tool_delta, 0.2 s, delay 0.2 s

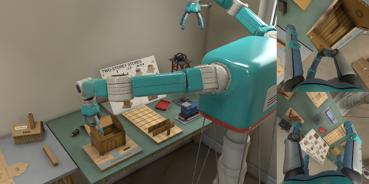R 288 393 1509, 0 100 0, -75 0 -66, 126, tips 0 -73 123, 72 0 123, 0 72 123, -72 0 123. L -235 751 1082, 6 100 5, 81 -7 58, 0, tips 0 5 122, 85 0 117, 0 -7 123, -84 0 118. Base. Camera 931, -1 47 88, 100 2 0

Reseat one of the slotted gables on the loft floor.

Rm500500500r500500500 L501504500505500500500t500492496i499500500m500513492r501500500 B500500500
